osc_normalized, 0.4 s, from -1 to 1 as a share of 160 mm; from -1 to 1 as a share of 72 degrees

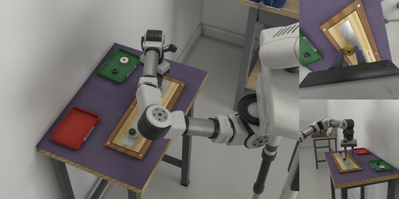R 589 -276 79, 1 -1 -100, -78 62 -1, 34. Base. Camera 492 1043 1496, 6 -65 -75, -100 -6 -3

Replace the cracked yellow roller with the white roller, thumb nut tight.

[0.478, 0.316, 0.033, 0.000, 0.000, 0.019, 0.56, 0.000, 0.000, 0.000]
